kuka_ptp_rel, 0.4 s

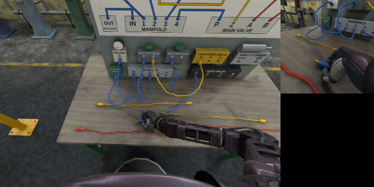R joints 33 43 -87 108 -6 -31 105, 374 -2 800, -7 57 -82, 99 16 3, 7, tips 15 24 91, 15 51 92, 5 36 62, -8 34 56, -18 33 50. Torso joints 736. Base. Head 2 56. Camera 121 -1 1445, 56 2 -83, 3 -100 0

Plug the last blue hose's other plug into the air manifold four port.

GRIP(0.0)
SET_thumb({thumb_x 1.5, thumb_y 18.4, thumb_z -9.6})
SET_index({index_x 4.3, index_y -16.9, index_z -11.3})
SET_middle({middle_x 0.0, middle_y -0.2, middle_z -2.8})
SET_ring({ring_x 0.1, ring_y 0.1, ring_z -2.6})
SET_little({little_x -0.2, little_y 0.0, little_z -2.1})
